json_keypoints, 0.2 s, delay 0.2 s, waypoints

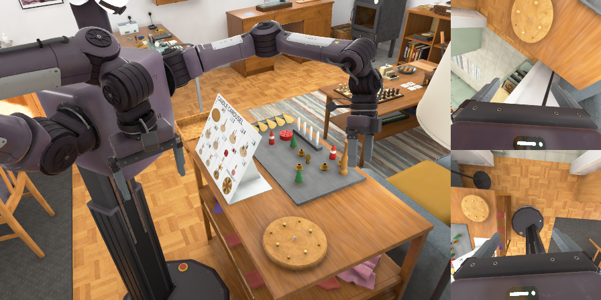R 292 -164 1242, 0 0 -100, -50 -87 0, 110. L 641 252 1100, 14 -44 -89, 24 89 -40, 110. Base. Camera 690 -515 1651, -43 70 -57, 88 47 -9
{"right": {"points": [292.7, -163.6, 1361.8, 324.9, -107.7, 1241.6, 260.1, -220.4, 1242.1]}, "left": {"points": [624.0, 304.7, 1206.8, 656.6, 309.8, 1074.4, 625.4, 194.7, 1126.0]}, "base": [0.0, 0.0, 0.000]}

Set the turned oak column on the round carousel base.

{"right": {"points": [292.3, -163.1, 1362.1, 324.5, -107.1, 1241.9, 259.7, -219.8, 1242.3]}, "left": {"points": [640.6, 313.3, 1255.8, 684.8, 352.4, 1132.8, 646.9, 229.1, 1148.6]}, "base": [0.1, 0.1, -0.001]}
